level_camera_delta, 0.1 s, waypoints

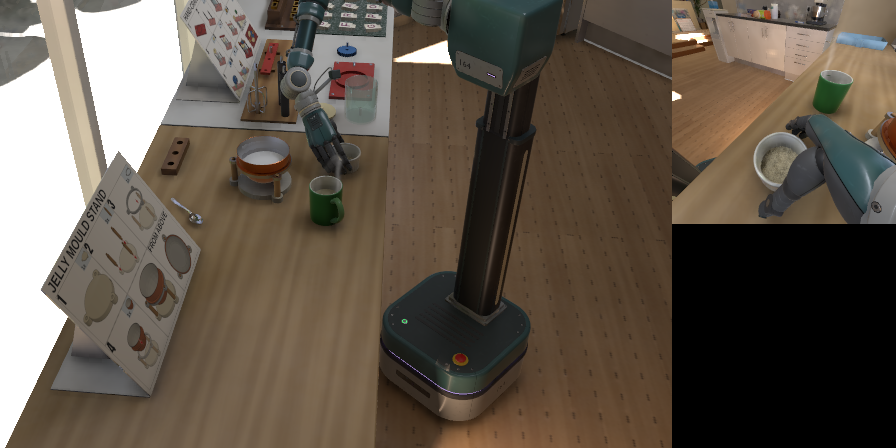R 38 1131 1689, 53 85 5, 11 -1 -99, 96, tips 15 -17 120, 21 111 122, 4 111 123, -12 111 119, -28 109 99. Base. Camera 1168, 1 63 78, 100 -2 0

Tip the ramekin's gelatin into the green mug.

R500500500501500501494t500512504i500487504m500488502r500489502l500491506 B501501500
